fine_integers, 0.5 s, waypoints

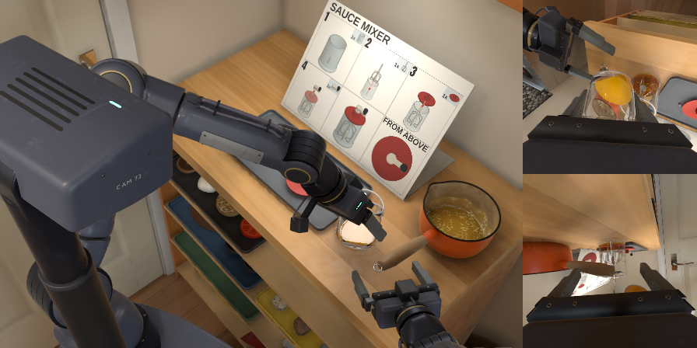R 438 -223 87, 68 63 -37, -68 74 0, 110. L 455 -151 169, 28 -47 -84, 29 87 -40, 76. Base. Camera -186 -328 1065, 55 34 -76, 53 -85 0
43782,-22279,8651,-7211,18482,4887,10980,45546,-15137,16933,3170,26985,-6481,7568,0,0,0

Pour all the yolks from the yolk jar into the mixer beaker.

43782,-22307,8649,-7218,18480,4879,10980,45819,-15006,17190,2542,28323,-8015,6583,14,7,-5
